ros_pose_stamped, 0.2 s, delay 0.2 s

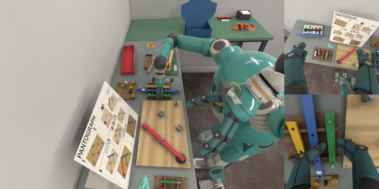R 423 -181 29, -1 1 -100, 10 100 1, 26, tips 0 -22 146, 12 21 147, -12 21 147. L 379 376 434, 68 -2 -74, 3 -100 6, 126, tips 0 75 145, 12 -74 147, -12 -74 147. Base. Camera 505 652 809, 3 -73 -68, -100 2 -6
right_pose: {position: {x: 0.4226, y: -0.1811, z: 0.0290}, orientation: {x: -0.050, y: -0.999, z: -0.004, w: 0.004}}
right_gripper: {position: 0.0263}
right_thumb: {thumb_x: 0.0000, thumb_y: -0.0224, thumb_z: 0.1457}
right_index: {index_x: 0.0115, index_y: 0.0210, index_z: 0.1466}
right_middle: {middle_x: -0.0115, middle_y: 0.0209, middle_z: 0.1465}
left_pose: {position: {x: 0.3785, y: 0.3759, z: 0.4345}, orientation: {x: 0.931, y: 0.026, z: 0.363, w: 0.021}}
left_gripper: {position: 0.1261}
left_thumb: {thumb_x: 0.0000, thumb_y: 0.0751, thumb_z: 0.1454}
left_index: {index_x: 0.0115, index_y: -0.0741, index_z: 0.1465}
left_middle: {middle_x: -0.0115, middle_y: -0.0741, middle_z: 0.1465}
base: {forward: 0.0000, left: 0.0000, turn_left: 0.000}

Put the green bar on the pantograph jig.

right_pose: {position: {x: 0.4226, y: -0.1811, z: 0.0281}, orientation: {x: -0.050, y: -0.999, z: -0.005, w: 0.003}}
right_gripper: {position: 0.0167}
right_thumb: {thumb_x: 0.0000, thumb_y: -0.0174, thumb_z: 0.1457}
right_index: {index_x: 0.0115, index_y: 0.0160, index_z: 0.1466}
right_middle: {middle_x: -0.0115, middle_y: 0.0159, middle_z: 0.1465}
left_pose: {position: {x: 0.3784, y: 0.3760, z: 0.4345}, orientation: {x: 0.931, y: 0.026, z: 0.363, w: 0.021}}
